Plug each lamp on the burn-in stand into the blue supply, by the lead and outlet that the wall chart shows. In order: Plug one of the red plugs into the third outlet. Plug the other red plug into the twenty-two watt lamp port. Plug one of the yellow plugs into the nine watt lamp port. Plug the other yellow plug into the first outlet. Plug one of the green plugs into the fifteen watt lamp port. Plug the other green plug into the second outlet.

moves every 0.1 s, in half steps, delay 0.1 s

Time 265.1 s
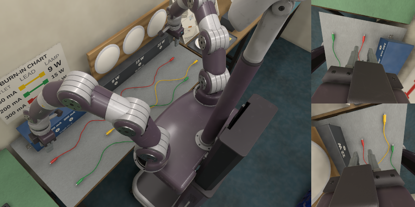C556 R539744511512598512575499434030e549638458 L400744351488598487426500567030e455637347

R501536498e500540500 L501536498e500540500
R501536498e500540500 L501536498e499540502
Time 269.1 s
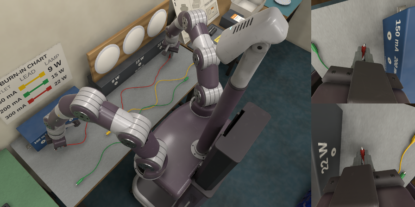C556 R537774517505599516597499476012e549665463 L405769363483598492460500592012e457659352

R490490507500442500500 L528498546502562501500
R490490507500442500500 L528500546502562501500
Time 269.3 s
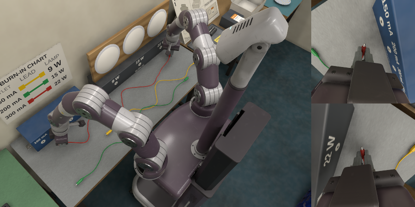C556 R536773517502599516600500492012e550665463 L407768366482598495475500597012e459658353

R488490506500442500500 L530500547501562498500
R488490509500442500500 L530500547501560498500
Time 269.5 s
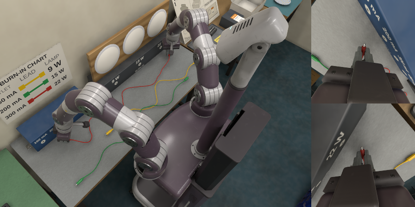C556 R535772518498599516598500518012e550665463 L410768372481598500503500600012e461657355

R488490509502442501500 L529498549500560500500
R487490508502442501500 L528498553502562501500
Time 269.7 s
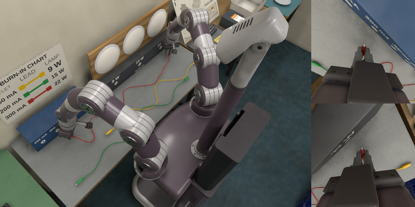C556 R534772519494599515593500538012e551665464 L414769377482598504525500597012e462657356

R487492508500446500500 L524500555503558500500
R487494508500452500500 L517500555501550498500
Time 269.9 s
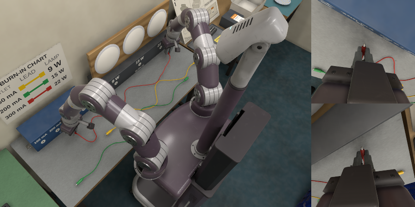C556 R532771520491599514583500556012e551665464 L416769383483598508545501589012e463656358

R486496509499466502500 L502502548501530498500
R488494509500480500500 L490502537
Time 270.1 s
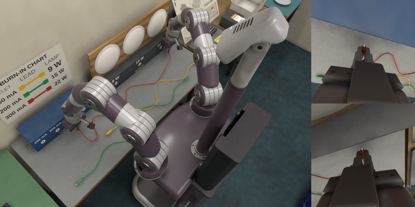C556 R531770521488599512572500570012e551666465 L418769389485598511561500579012e464657360

R494494505 L490502520502502501500
R497496500502498501500
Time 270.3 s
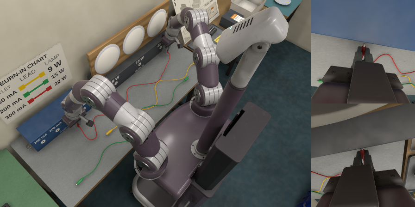C556 R529770523487599510566501575012e551667466 L418769393486598512565500576012e463658362

hold
hold
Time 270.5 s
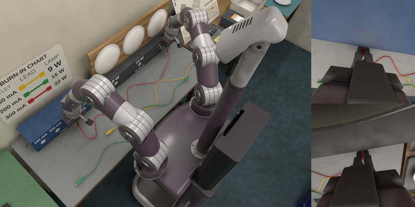C556 R529770523487599510565501576012e551667466 L417769394485598512565500576012e463659363

hold
hold
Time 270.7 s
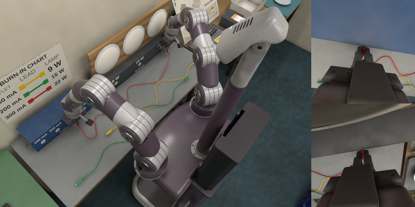C556 R529770523487599511565501576012e551667466 L417769394485598512565500576012e463659363

L500498497
L500498497
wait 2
L498498499
R500496500 L497498498
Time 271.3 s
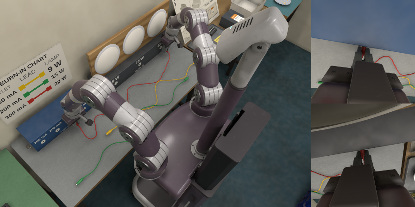C556 R529770523487599511565501576012e551667466 L417769394485598512565500576012e463659363

R496496502 L496498499
R495496504 L493498502
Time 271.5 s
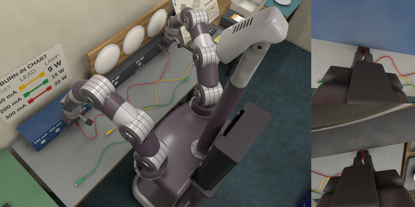C556 R529770523487599511565501576012e551667466 L416769394485598512565500576012e462659363

R494498505 L491498506
R491498506 L491498506
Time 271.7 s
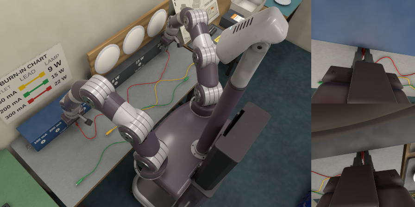C556 R528770524487599511565501576012e551668466 L416769394486598512565500576012e462659363

R491498506 L491498506
R490496507 L488498506
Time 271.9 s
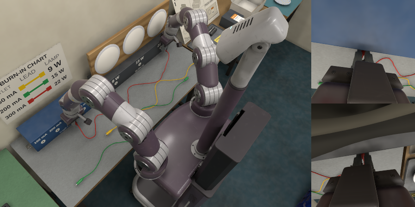C556 R528770524487599510565501576012e550668467 L415769395486598512565500576012e461660363

R488496509 L486498509
R486496512 L484498511502500501500
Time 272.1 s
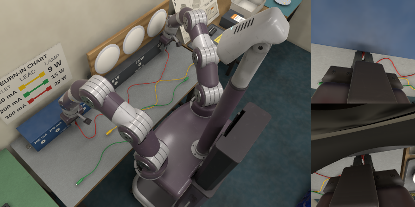C556 R527770525487599510565501576012e550669467 L415769395486598512565500576012e461660364

R483496513 L483498513
R481498516 L479498515
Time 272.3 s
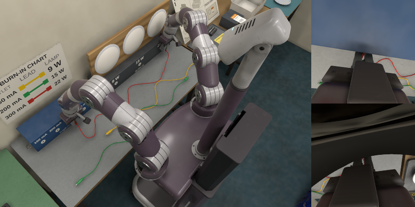C556 R527770525488599509565501576012e549670468 L414769396487599511565500576012e460661364

R480498517 L477498518
hold
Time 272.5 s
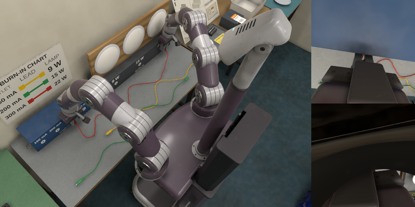C556 R526770526488599509565501576012e549670468 L414769396487599511565500576012e460661365

hold
R494498505 L491500506
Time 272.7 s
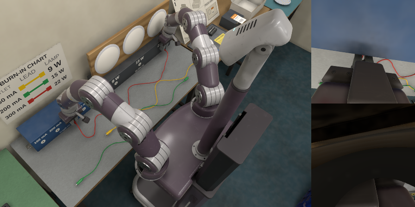C556 R526770526488599509565501576012e549671468 L414769396487599511565500576012e460662365

R501498498 L498500499
R504498495 L504500495
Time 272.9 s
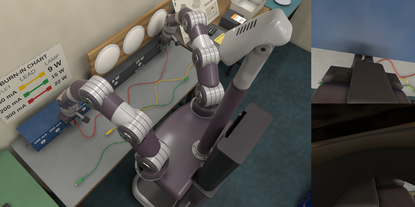C556 R526770526488599510565501576012e549670468 L414769396487599511565500576012e460662365

R506498495 L505500494
R506498495 L505500494
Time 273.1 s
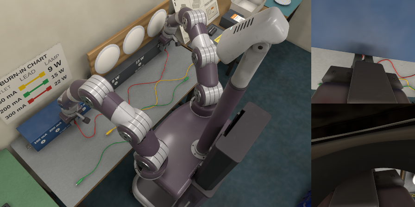C556 R526770526487599511565501576012e549669468 L414769396486598512565500576012e461661364

hold
hold
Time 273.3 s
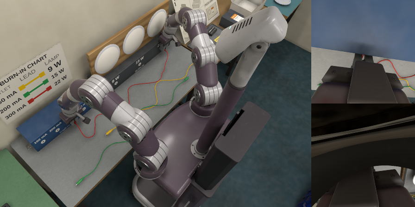C556 R526770526486598511565501576012e550669467 L414769396486598513565500576012e461660364

R502498497498500499518 L501500496498500499518
R501498498 L500500497
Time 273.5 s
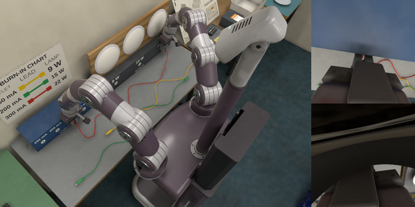C556 R526770526486598511565501576012e550669467 L414769396485598513565500576012e461660364

hold
R498498499
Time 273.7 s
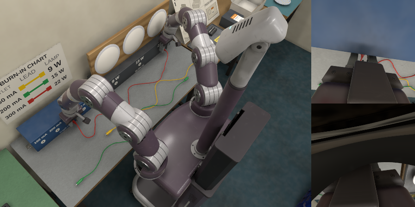C556 R526770526487599510565501576030e550669468 L414769396486598512566500576030e461660364

R498498499
R502494497 L501494498500498500500
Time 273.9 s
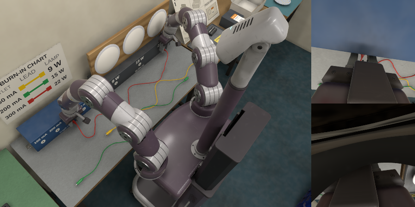C556 R526770526487599510565501576030e550669468 L414770396486598512566500576030e461661364

R516476492500506500500 L512476494500496500500
R532460484500514500500 L526458489502488501500
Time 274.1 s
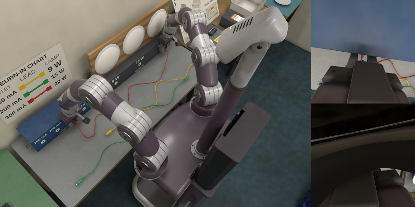C556 R526770526487599510565501576030e550669467 L414769396486598512565500576030e461660364

R550462480501532498500 L541458485500472500500
R559478477501550498500 L552468484501454498500
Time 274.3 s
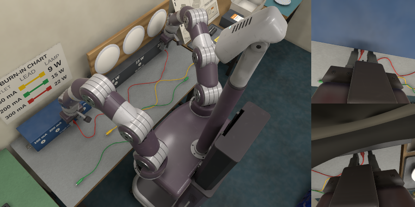C556 R529766524487599511568501573030e552666465 L416765395485598512562500578030e464657362

R563492479500562500500 L555478486500444497500
R560498480500564500500 L556486489500442497500
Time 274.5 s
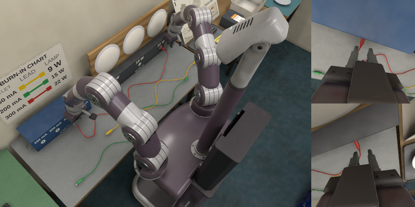C556 R535763522490599513580500560030e554662462 L421762394484598510550500587030e469653361

R557502480498564499500 L553492489498442499500
R555502479498562499500 L554496488500442500500
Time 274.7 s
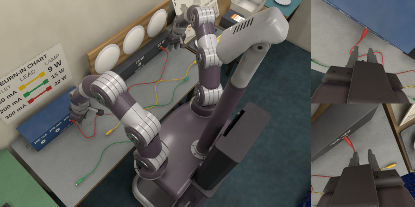C556 R541763520493599516591500541030e556660461 L427760393483598506531499595030e473651361

R556502482498562499500 L553500489501442498500
R554502480500562497500 L553502489501442498500
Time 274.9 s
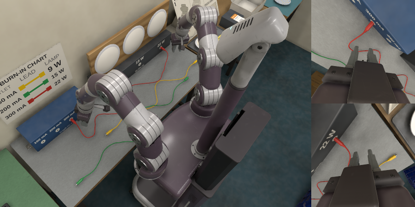C556 R545764519496599516597500524030e558658459 L431760392482598503515500599030e477650361

R554502480500564497500 L552504491500440497500
R554502480500562500500 L553506492500442497500
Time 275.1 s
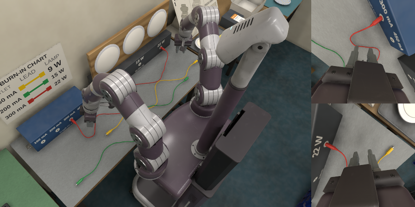C556 R553764516501599516600500497030e560657459 L437760391482598499489499599030e479649361

R557502480500562500500 L555510493501442498500
R559502477501562498500 L556512494501442498500
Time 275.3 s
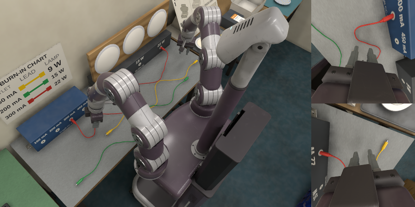C556 R558764514504599516597500474030e562657458 L443761390483598495469499595030e482649362

R558502476500558497500 L556514494501446498500
R555502479498552499500 L552514494500454500500
